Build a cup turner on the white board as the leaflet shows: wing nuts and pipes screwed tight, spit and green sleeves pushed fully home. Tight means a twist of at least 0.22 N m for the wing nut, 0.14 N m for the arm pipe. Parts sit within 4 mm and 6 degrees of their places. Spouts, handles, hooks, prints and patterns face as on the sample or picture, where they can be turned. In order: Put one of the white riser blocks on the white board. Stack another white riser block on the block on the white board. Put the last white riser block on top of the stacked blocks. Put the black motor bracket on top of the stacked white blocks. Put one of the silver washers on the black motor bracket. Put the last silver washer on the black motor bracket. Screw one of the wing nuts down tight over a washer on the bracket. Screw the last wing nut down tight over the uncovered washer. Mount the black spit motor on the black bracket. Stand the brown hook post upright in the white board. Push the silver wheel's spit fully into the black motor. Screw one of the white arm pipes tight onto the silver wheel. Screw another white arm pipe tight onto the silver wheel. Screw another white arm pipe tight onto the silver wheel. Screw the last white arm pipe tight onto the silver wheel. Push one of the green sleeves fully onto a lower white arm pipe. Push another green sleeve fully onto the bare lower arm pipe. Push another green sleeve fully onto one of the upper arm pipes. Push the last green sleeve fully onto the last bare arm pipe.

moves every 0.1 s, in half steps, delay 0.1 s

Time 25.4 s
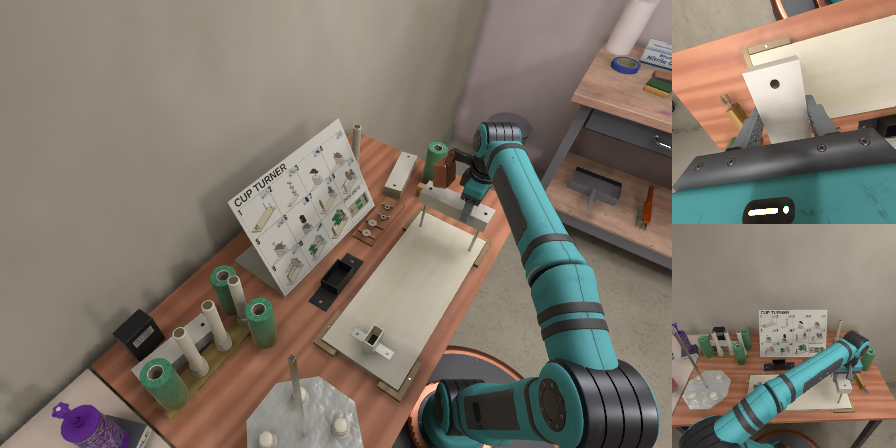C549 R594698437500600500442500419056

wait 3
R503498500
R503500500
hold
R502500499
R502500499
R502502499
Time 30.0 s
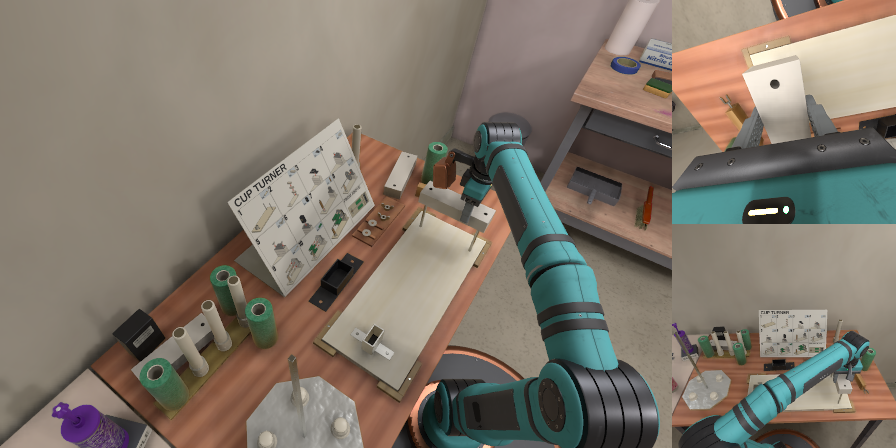C549 R594698437500600500442500419056

hold
hold
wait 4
R501498502
R501500502
hold
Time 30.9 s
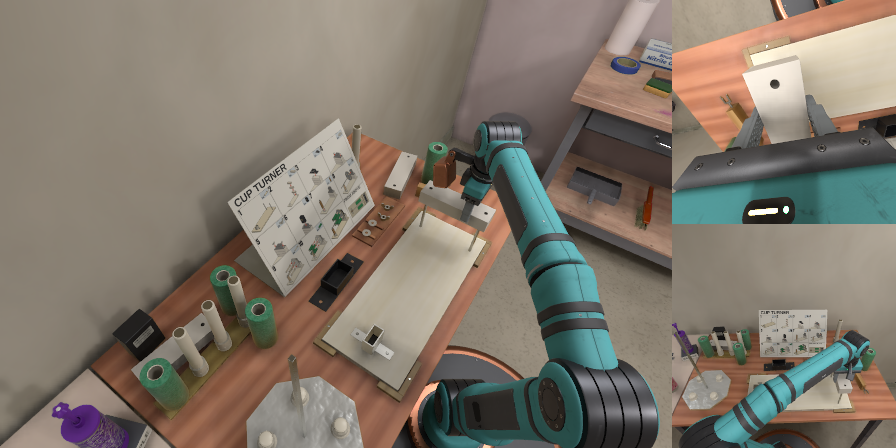C549 R594698437500600500442500419056

R502502499
hold
R502502499
hold
R503502500
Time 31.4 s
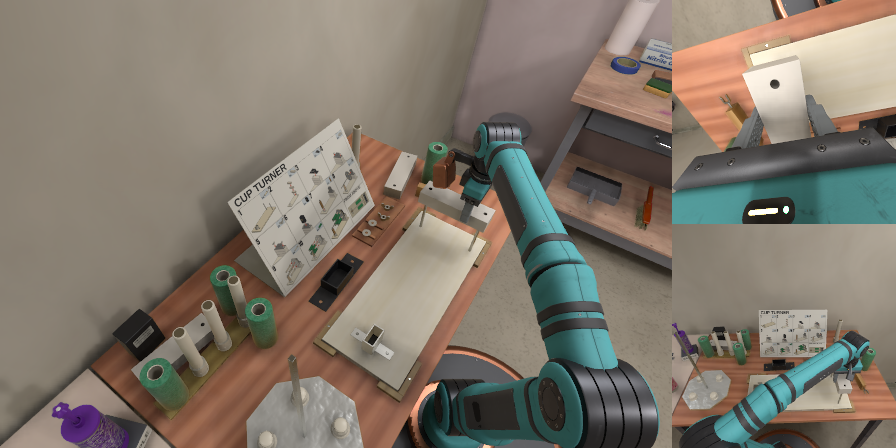C549 R594698437500600500442500419056

hold
R503502500
R502502499
R502504499
hold
hold
